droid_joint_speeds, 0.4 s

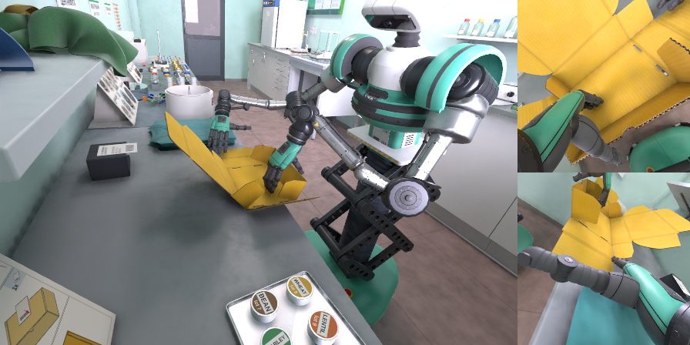R joints 33 35 -3 72 77 -89 -82, 526 -324 774, 8 11 -99, 25 96 13, 96, tips 122 1 32, 26 141 100, 4 153 102, -18 145 97, -39 122 87. L joints 33 15 -45 117 16 -110 52, 398 24 816, -32 -1 -95, -95 -3 32, 96, tips 15 12 123, 21 -105 125, 4 -106 125, -13 -107 121, -28 -104 102. Torso joints 224. Base. Camera 733 662 1244, -31 -81 -50, -95 32 7

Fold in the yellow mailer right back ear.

[0.52, -0.21, -0.21, -0.73, -0.11, 0.00, -0.18, 0.00, 0.000, 0.000, 0.000, 0.000, 0.000, 0.000, 0.000, 0.000, 0.000, 0.000, 0.000, 0.000, 0.000, 0.000, 0.000, 0.00, 0.00, 0.00, 0.00, 0.00, 0.00, 0.00, 0.01, 0.000, 0.000, 0.000, 0.000, 0.000, 0.000, 0.000, 0.000, 0.000, 0.000, 0.000, 0.000, 0.000, 0.000, 0.000, 0.000, 0.000, 0.000, 0.000]
